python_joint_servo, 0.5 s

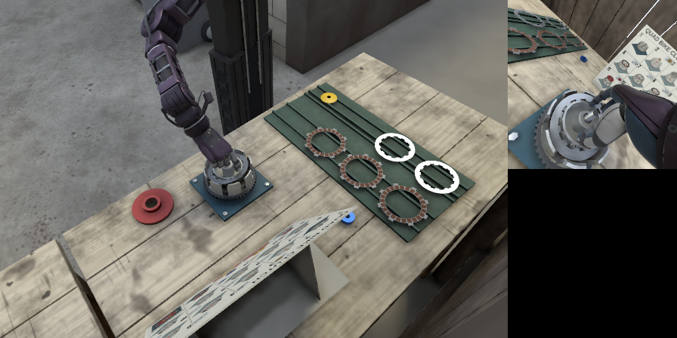R joints -32 48 39 84 79 -56 -33, 293 -529 101, -1 10 -99, 100 -6 -1, 31, tips 12 11 104, 18 74 106, 5 34 54, -8 32 50, -18 32 46. Torso joints 863. Base. Camera 747 -906 792, -43 46 -78, 77 63 -5
arm.servo_j([-0.564, 0.833, 0.674, 1.466, 1.387, -0.975, -0.575])
arm.gripper.move(0.031)
arm.move_thumb(0.012, 0.011, 0.104)
arm.move_index(0.018, 0.074, 0.106)
arm.move_middle(0.005, 0.034, 0.054)
arm.move_ring(-0.008, 0.032, 0.050)
arm.move_little(-0.018, 0.032, 0.046)
torso.move(0.863)
base.move(0.000, 0.000, 0.000)

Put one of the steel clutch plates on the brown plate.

arm.servo_j([-0.474, 0.899, 0.630, 1.310, 1.563, -1.113, -0.849])
arm.move_index(0.018, 0.074, 0.107)
arm.move_ring(-0.008, 0.032, 0.049)
arm.move_little(-0.017, 0.032, 0.046)
base.move(0.000, 0.000, 0.001)
